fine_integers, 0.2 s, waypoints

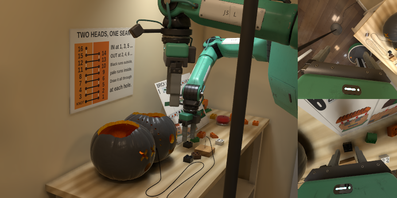R 419 -296 805, 0 0 -100, -67 -75 0, 49. L 566 419 1163, 0 0 -100, 0 -100 0, 110. Base. Camera 636 1219 1345, -2 -97 -24, -100 1 5
41916,-29598,80548,-29342,11194,-48,4947,56624,41876,116338,31399,9,-32,11000,0,0,0

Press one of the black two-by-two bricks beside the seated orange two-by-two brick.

41894,-29779,78859,-29333,11188,-67,4947,56621,41864,116350,31396,8,-30,11000,2,5,-3
